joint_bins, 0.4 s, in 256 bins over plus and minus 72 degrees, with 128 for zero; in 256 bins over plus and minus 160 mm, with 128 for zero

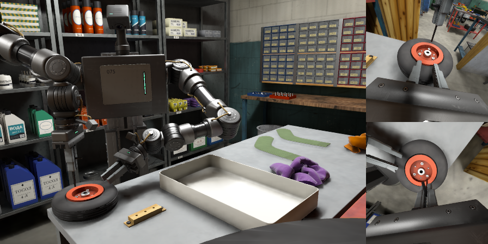R joints 116 26 -125 106 -62 16 -83, 522 -223 144, 0 0 -100, 93 -36 0, 4. L joints 59 19 -94 110 -4 -35 -114, 477 -122 72, 42 -82 -40, -89 -45 0, 28. Torso joints 698. Base. Camera 1403 -138 460, -93 28 -23, 30 95 -3

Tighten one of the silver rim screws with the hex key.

128 127 125 128 131 128 89 0 126 128 127 126 130 129 126 66 128 128 128 128
